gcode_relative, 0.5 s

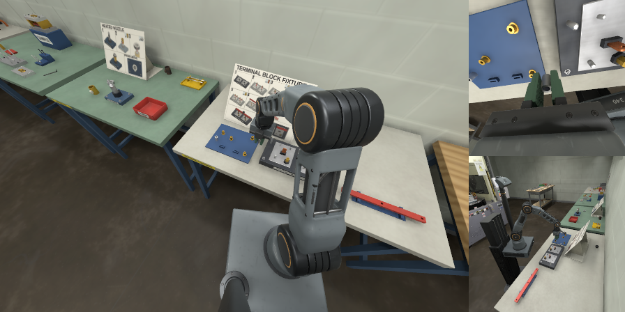R 486 105 112, 1 1 -100, -34 -94 -1, 16. Base. Camera 11 174 671, 55 6 -83, 10 -99 0

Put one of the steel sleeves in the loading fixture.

G91 G1 X-37.5 Y-73.9 Z-21.5 A0.0 B0.0 C0.0 S0.1
